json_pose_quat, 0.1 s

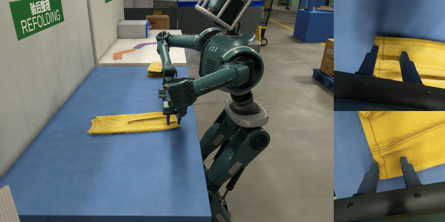R 298 -81 826, 1 32 -95, 100 -2 1, 40. L 293 45 827, 1 -32 -95, 100 0 1, 41. Base. Camera 451 1260 1477, -9 -90 -43, -99 11 -1
{"right": {"position": [0.298, -0.081, 0.826], "rotation": [0.110, -0.705, -0.690, -0.117], "gripper": 0.040}, "left": {"position": [0.293, 0.045, 0.827], "rotation": [0.119, 0.699, 0.696, -0.112], "gripper": 0.041}, "base": [0.000, 0.000, 0.000]}

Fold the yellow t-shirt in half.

{"right": {"position": [0.298, -0.081, 0.825], "rotation": [0.107, -0.706, -0.691, -0.114]}, "left": {"position": [0.293, 0.045, 0.825], "rotation": [0.115, 0.702, 0.695, -0.106]}}
